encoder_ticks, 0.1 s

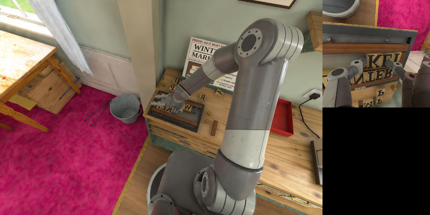R joints -7 43 26 123 -48 9 -23, 460 290 54, 9 27 -96, 0 96 27, 51, tips 0 -38 176, 30 124 158, 0 36 178, -30 120 162. Torso joints 886. Base. Camera 2 180 878, 46 17 -87, 35 -94 0
1970,2542,2341,3445,1504,2148,1791,51,0,-38,176,30,124,158,0,36,178,-30,120,162,886,0,0,2048

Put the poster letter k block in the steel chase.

1982,2536,2353,3448,1504,2156,1784,51,0,-37,176,30,123,158,0,36,178,-30,124,158,886,0,0,2048
